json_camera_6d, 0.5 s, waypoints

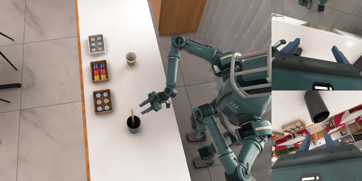R 41 113 1547, -77 50 40, 19 78 -60, 45. L 318 188 1342, 1 45 89, 16 88 -44, 110. Camera 2515, -1 -45 -89
{"right": {"position": [0.041, 0.113, 1.547], "rotation": [0.614, 0.384, 0.689, 0.189, 0.776, -0.602], "gripper": 0.045}, "left": {"position": [0.318, 0.188, 1.342], "rotation": [0.987, -0.146, 0.063, 0.159, 0.882, -0.444], "gripper": 0.110}}

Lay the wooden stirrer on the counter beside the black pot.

{"right": {"position": [0.033, 0.117, 1.551], "rotation": [0.600, 0.392, 0.697, 0.191, 0.776, -0.601], "gripper": 0.045}, "left": {"position": [0.318, 0.188, 1.342], "rotation": [0.987, -0.146, 0.063, 0.159, 0.882, -0.444], "gripper": 0.110}}
